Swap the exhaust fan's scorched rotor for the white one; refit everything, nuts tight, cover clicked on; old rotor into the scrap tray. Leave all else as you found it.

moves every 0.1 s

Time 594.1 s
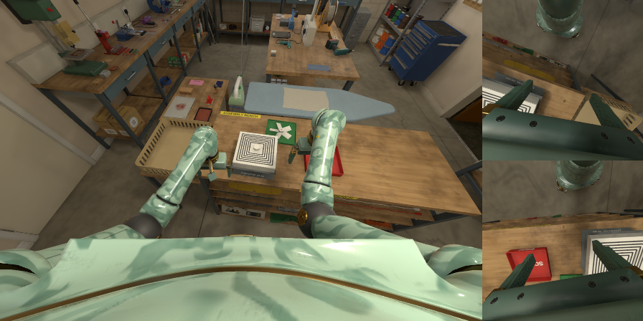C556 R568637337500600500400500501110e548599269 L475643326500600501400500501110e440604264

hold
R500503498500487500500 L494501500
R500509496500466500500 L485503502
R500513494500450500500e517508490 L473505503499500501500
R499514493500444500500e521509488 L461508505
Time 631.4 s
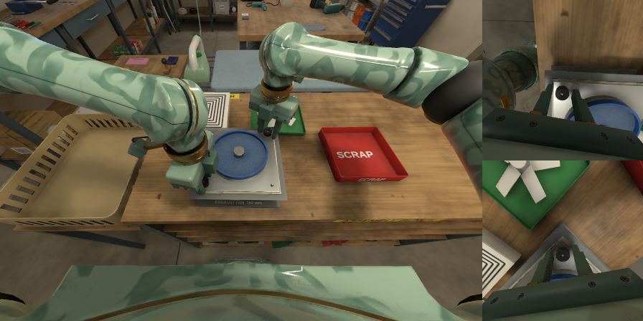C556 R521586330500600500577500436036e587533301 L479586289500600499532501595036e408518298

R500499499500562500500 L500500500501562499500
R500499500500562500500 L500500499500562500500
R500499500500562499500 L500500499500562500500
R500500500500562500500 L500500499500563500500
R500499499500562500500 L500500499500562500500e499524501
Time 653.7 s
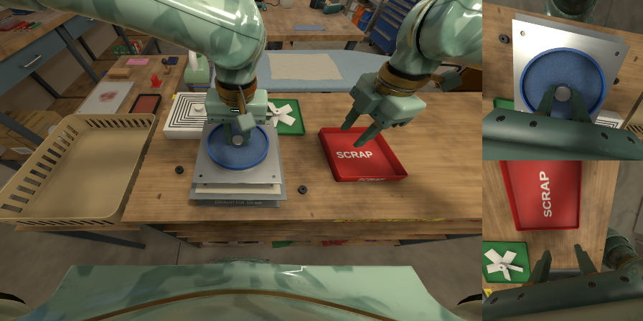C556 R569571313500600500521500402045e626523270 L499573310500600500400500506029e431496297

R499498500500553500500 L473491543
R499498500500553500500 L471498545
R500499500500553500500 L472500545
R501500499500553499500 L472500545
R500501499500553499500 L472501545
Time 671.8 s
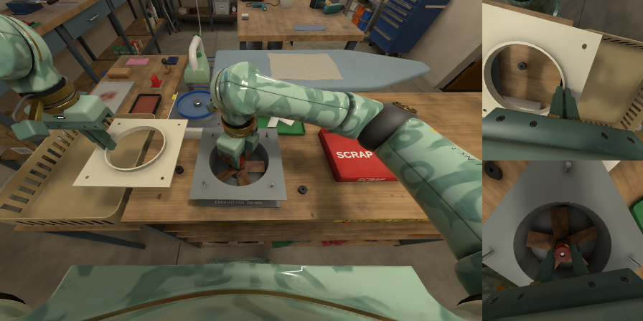C556 R500592310500600500540500592028e570553302 L421575309500600501400500503003e370515257

R499500499500446500513e493520495
R499500499500487500500
R499500499500533500500
R500499499500558500500
R500499499500563500500e505479505
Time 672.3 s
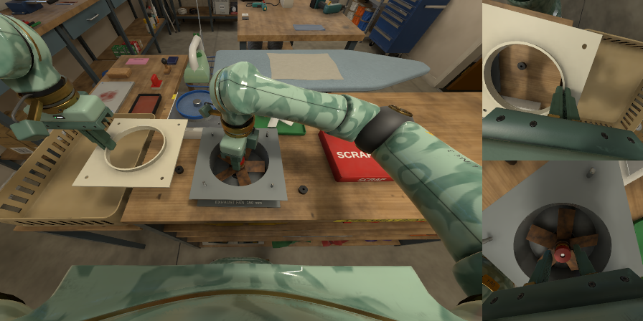C556 R500592309500600500540500591041e570553302 L421575309500600501400500503003e370515257

R500499499500562500500
R500499500501562500500
R500499500501562500500e503479503
R500499499500563500500
R500499499500563500500
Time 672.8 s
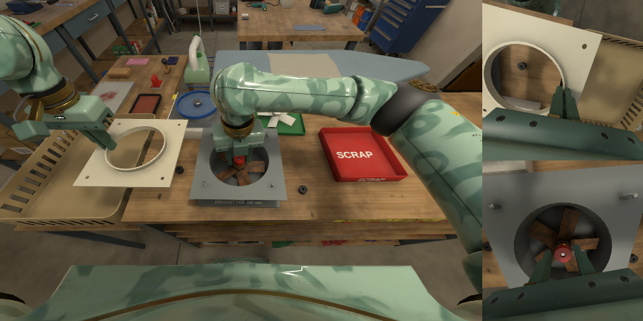C556 R500592309500600500600500503041e572542304 L421575309500600501400500503003e370515257

R501499500500562500500
R500499500500562500500e501481501
R500499499500562500500
R500499499500562500500
R500499500501563500500
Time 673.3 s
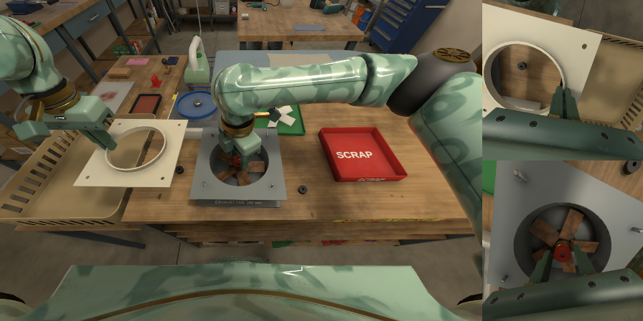C556 R500592309500600500546500411041e572531304 L421575309500600501400500503003e370515257

R500499500500563500500
R501499500500562500500
R501499499500562500500
R500500499500562500500
R500500500500562500500
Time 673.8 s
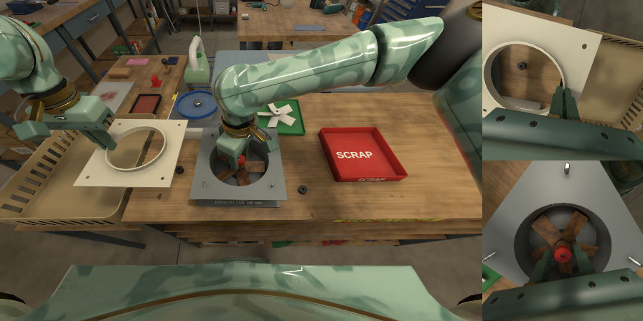C556 R500592309500600500440500420041e570519303 L421575309500600501400500503003e370515257

R500499500500562500500e494482497
R500499499500563500500
R501499499500563500500
R501499500501562500500
R500499500500558500500
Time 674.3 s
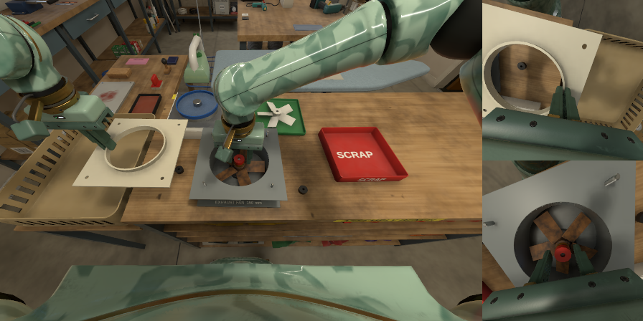C556 R500592309500600500402500520041e565507301 L421575309500600501400500503003e370515257

R500499500500537500500
R500499500500515500500
hold
hold
R500499499500474500460
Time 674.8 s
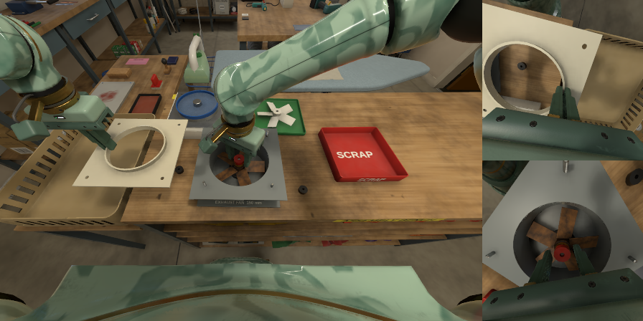C556 R500592309500600500414500551041e563504300 L421575309500600501400500503003e370515257

R500499499500450500460
R501500499500438500464
R500500499500437500500
R500500499499438500500
R500500499499438500500
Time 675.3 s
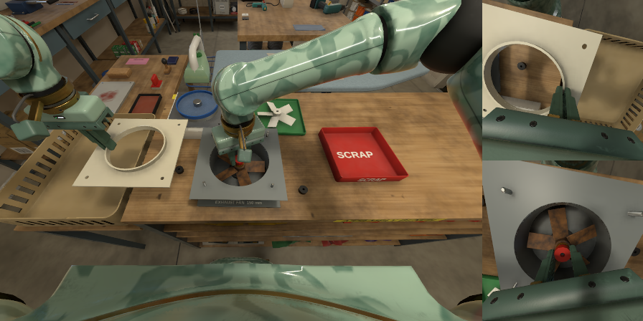C556 R500592309500600500407500464028e568514303 L421575309500600501400500503003e370515257

R500500499499437500500
R501500499499437500500
R501500499499438500500
R501500499499438500500
R501500499499438500500
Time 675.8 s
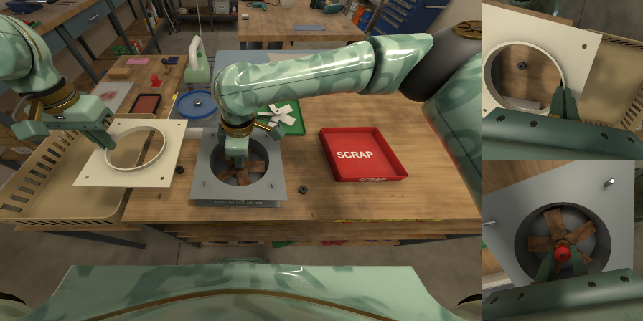C556 R500592309500600501503501400028e571526304 L421575309500600501400500503003e370515257

R501500499499437500500
R501500499499437500500
R500500499499437499500
R500500499499438499500e499524499
R500500499499438499500
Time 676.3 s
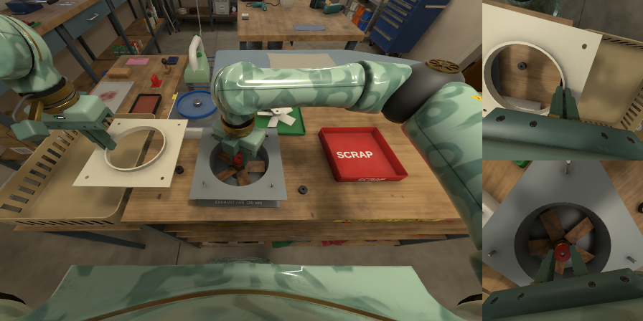C556 R500592309500600501587501450028e572537304 L421575309500600501400500503003e370515257

R500500499499437500500
R500500499499437500500
R500500499499437500500
R500500499499438500500e495524496
R499500499500438500500
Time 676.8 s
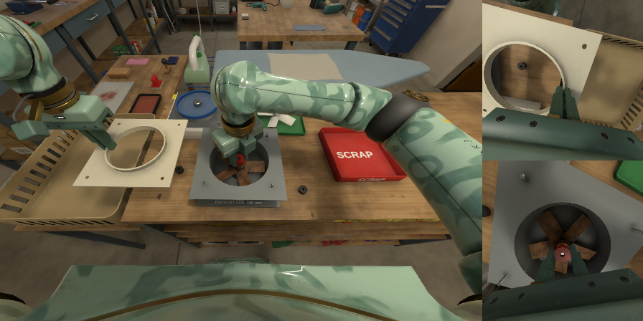C556 R500591309500600500576500565028e571549303 L421575309500600501400500503003e370515257

R499500499500437500500
R499500499499437500500
R499500499499446500513e494520494
R499500499500487500500
R499501499500533500500
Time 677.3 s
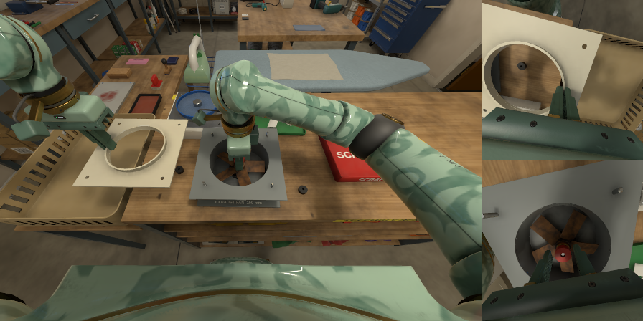C556 R500592309500600500501500600041e568557300 L421575309500600501400500503003e370515257

R500500499500558500500
R501499500500563500500e506479505
R501499500500562500500
R500499499500562500500
R500499499500562500500
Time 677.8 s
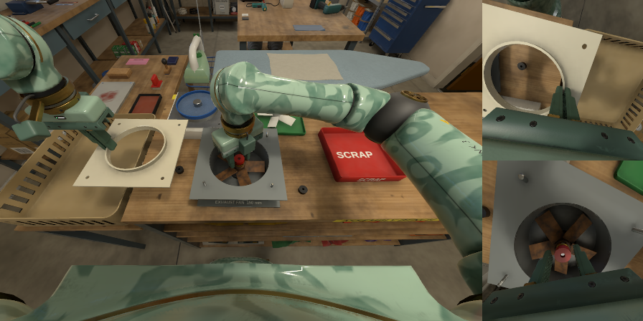C556 R500592309500600500589500546041e571546303 L421575309500600501400500503003e370515257

R500499500501562500500e502480503
R501499500501563500500
R500499499500563500500
R500499499500562500500
R500499500500562500500
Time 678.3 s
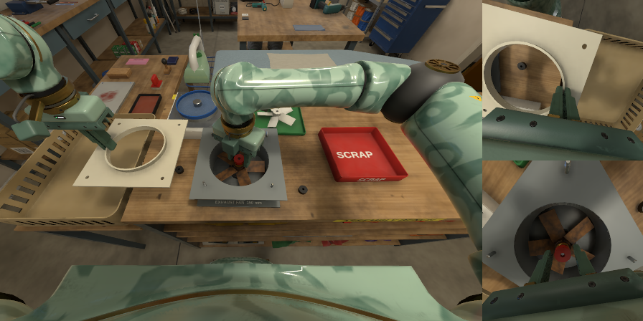C556 R500592309500600500586500449041e572535304 L421575309500600501400500503003e370515257

R500499500500562500500e499481500
R500499500500562500500
R501500499500562500500
R501499499500563500500
R500499499500562500500
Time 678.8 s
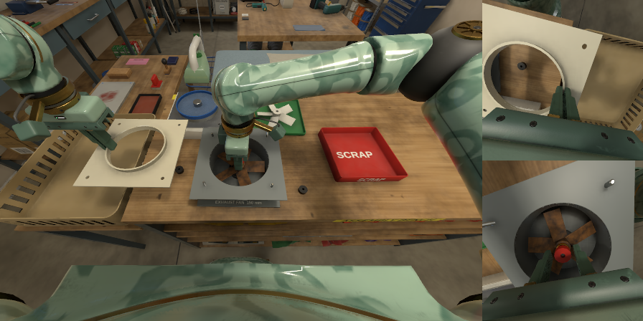C556 R500592310500600500492500400041e571524304 L421575309500600501400500503003e370515257

R500499500500562500500
R500499500500562500500
R500499500500562500500
R500499499500563500500
R501499500501559500500
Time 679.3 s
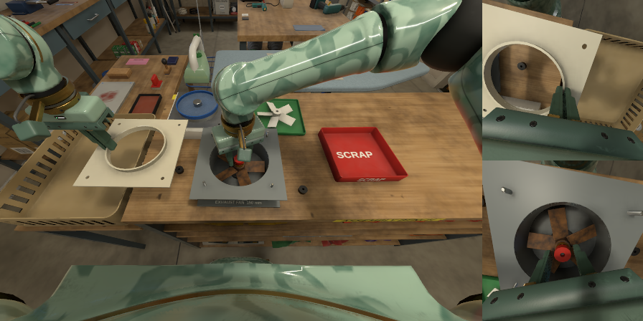C556 R500592310500600500403500475041e567511302 L421575309500600501400500503003e370515257

R501499499500537500500
R500499499500514500500
R500500500500502500500
hold
hold
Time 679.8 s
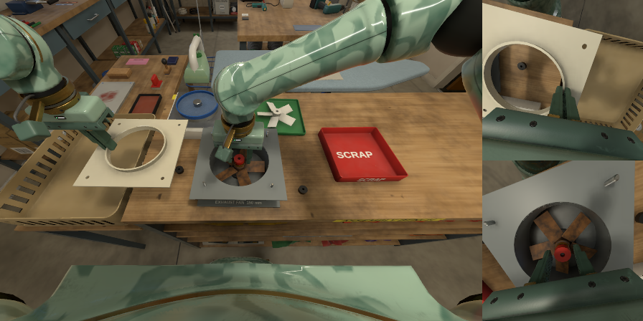C556 R500592310500600500400500508041e565508301 L421575309500600501400500503003e370515257

hold
R500499499500475500460
R500499499500450500500
R500500499500438500500
R500500499500437500500
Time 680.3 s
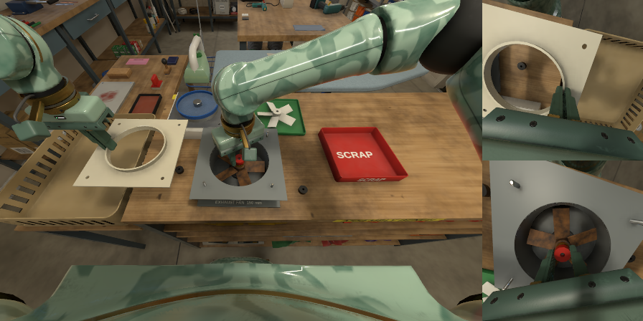C556 R500592309500600500417500444028e568514302 L421575309500600501400500503003e370515257

R501500499499438500500
R501500499499438500500e508527504
R501500499500437500500
R501500499499437500500
R501500499499438500500
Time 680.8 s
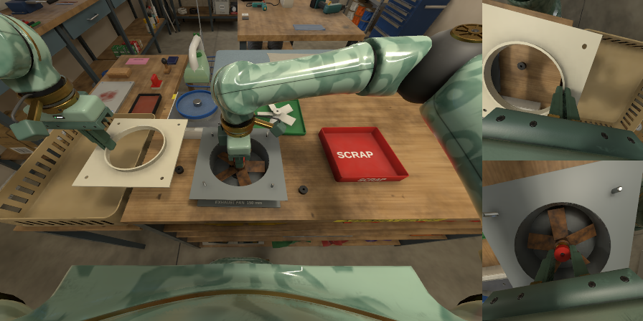C556 R500591309500600500515500401028e571526304 L421575309500600501400500503003e370515257

R501500499499438500500
R501500499499437500500
R501500499499437500500
R500500500499438500500
R500500500499438500500e498524498
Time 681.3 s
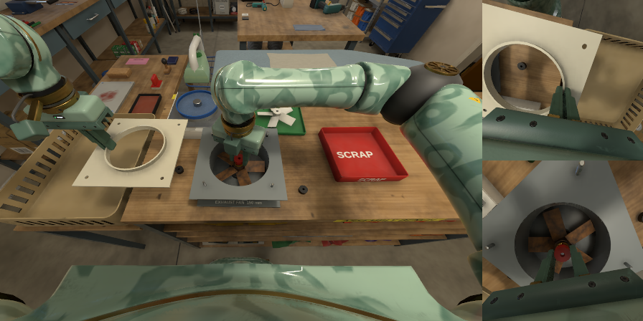C556 R500591309500600500596500470028e572537304 L421575309500600501400500503003e370515257

R500500500500437500500
R500500500500437500500
R500500500500438500500
R500500499500438500500e496524496
R499500499500437500500
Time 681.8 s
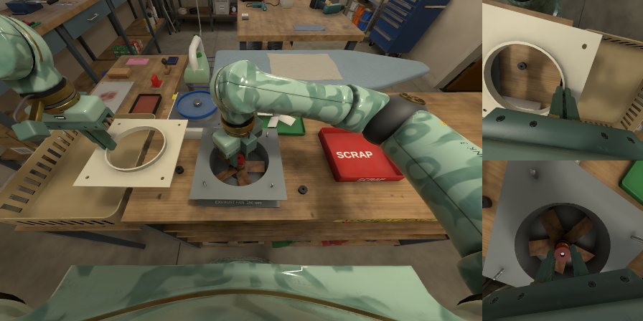C556 R500591309500600500568500573028e571548303 L421575309500600501400500503003e370515257

R499500499500437500500
R500500499500438500500
R499500499499442500500e494521494
R499498499499463500500
R499496499500485500500
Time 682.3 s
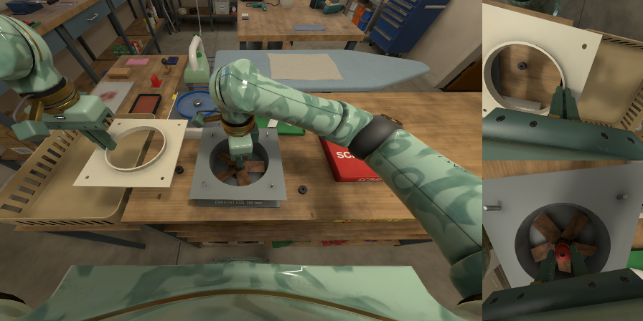C556 R500591310500600500487500599028e568558300 L421575309500600501400500503003e370515257

hold
hold
hold
R500493499
R500487499
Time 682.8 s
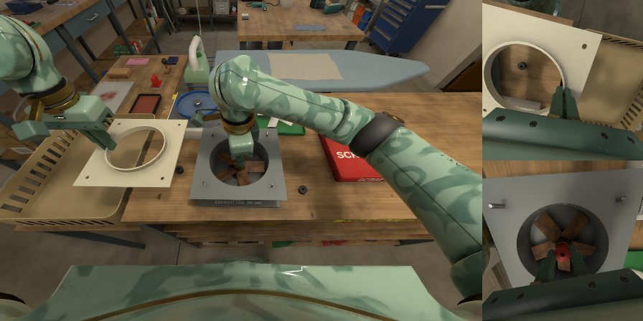C556 R500589310500600500485500599028e568557301 L421575309500600501400500503003e370515257

R500478499
R503473500500502500500
R520474507500506500500e522469505
R539480513499511500500e539474499
R552488518499514501500
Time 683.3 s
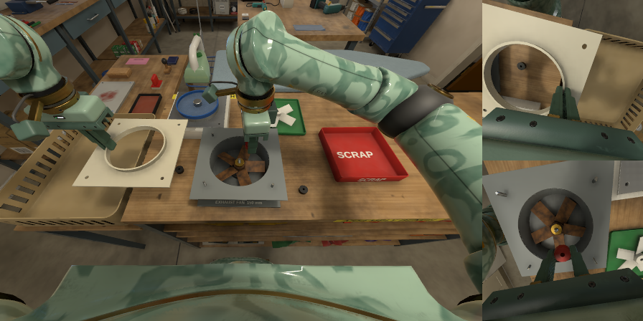C556 R508578312500600500492500600028e577544303 L421575309500600501400500503003e370515257

R555495519500515500500
R555500519500514499500
R554503518500514499500
R549515517500514500500
R542529514500514500500
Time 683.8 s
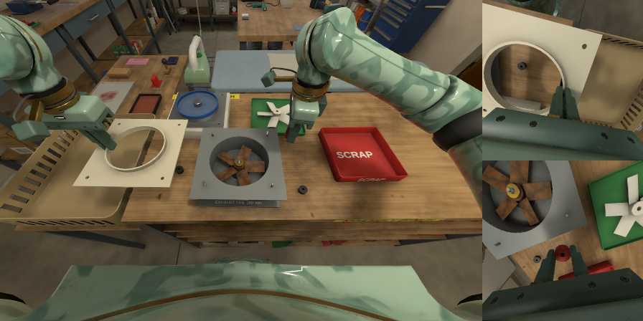C556 R535580322499600500518500598028e599545294 L421575309500600501400500503003e370515257

R533542511500514499500
R525548508500514499500e511538481
R516548505500512499500e505537483
R510542503501510500500
R505529501501506500500
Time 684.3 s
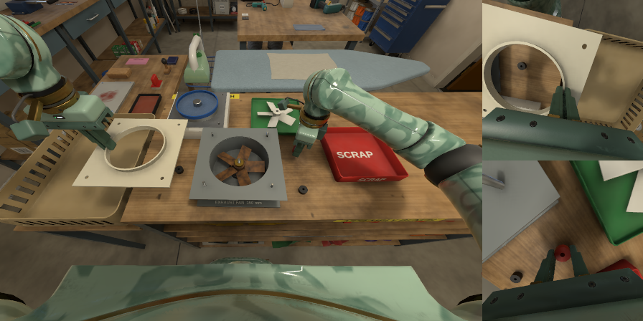C556 R548604326500600500541500591028e605562284 L421575309500600501400500503003e370515257

R501518499
R499508499
hold
hold
hold
R500501500500500500517
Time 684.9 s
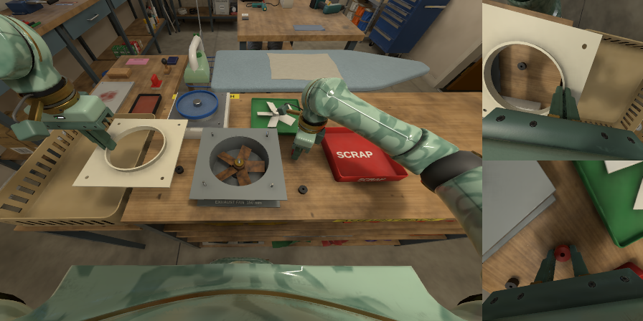C556 R548607326500600500542500591028e605565283 L421575309500600501400500503003e370515257

R499499500
hold
R500497499
R500490499
R499480499
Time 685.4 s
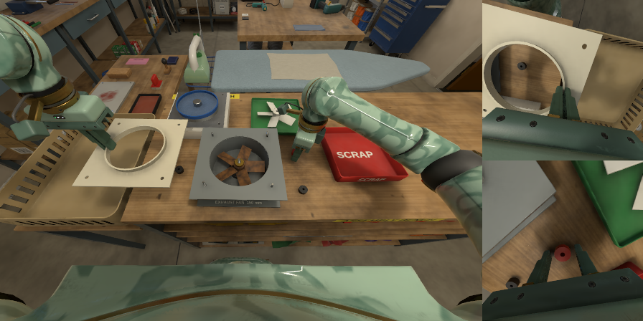C556 R548605326500600500542500591045e605564284 L421575309500600501400500503003e370515257

R494465498500500500497
R487454495
R478449492
R469453488
R459465485
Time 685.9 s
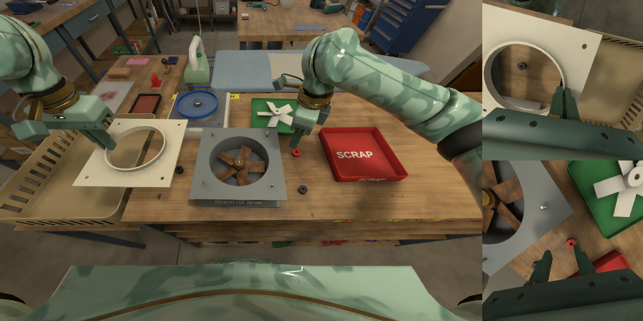C556 R539584323500600501542499591042e602547292 L421575309500600501400500503003e370515257

R451478482
R446490480
R445497480
R445502480e454501514
R448505481
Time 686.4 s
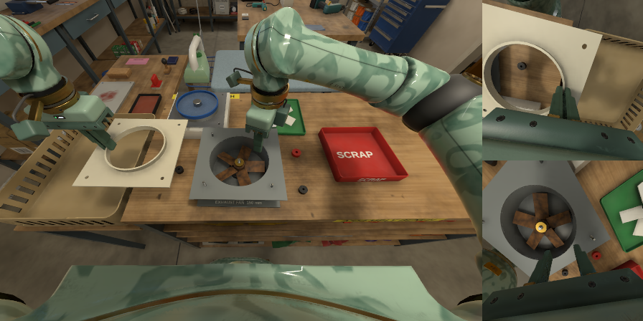C556 R515578314500600500542500591042e581539302 L421575309500600501400500503003e370515257

R461511485
R476515491
R490512496
hold
hold
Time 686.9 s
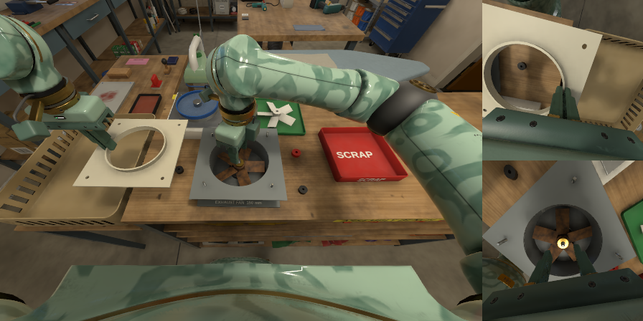C556 R500584309500600500542500591042e570543304 L421575309500600501400500503003e370515257

hold
R501509500
R501517500
R501520500
R501518500
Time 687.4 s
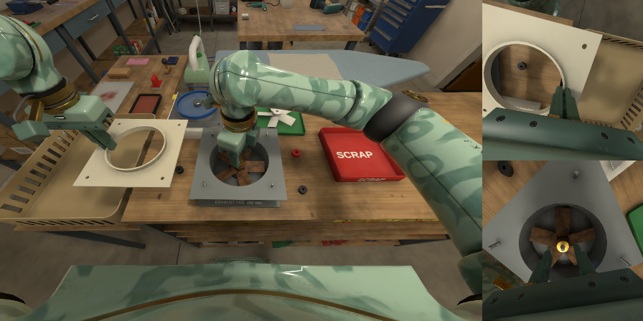C556 R500588309500600500542500591042e571548303 L421575309500600501400500503003e370515257

R500516500
R500513499
R500507499
hold
hold
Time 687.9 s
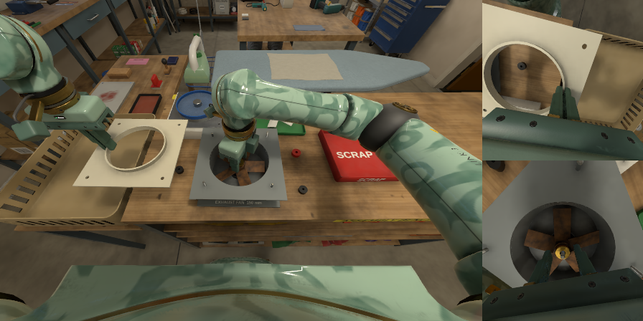C556 R500595310500600500542500591042e571552302 L421575309500600501400500503003e370515257

R500500500500500500460
R500500500500500500460
R500500499500500500464
hold
hold
hold
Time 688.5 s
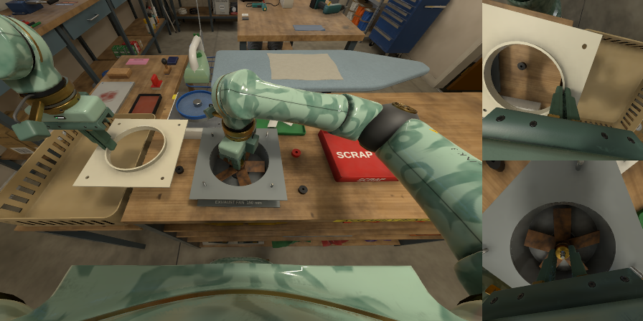C556 R500595309500600500542500591024e571553302 L421575309500600501400500503003e370515257

R500491500
R500481500
R500469500
R504462499
R521466500e518475501
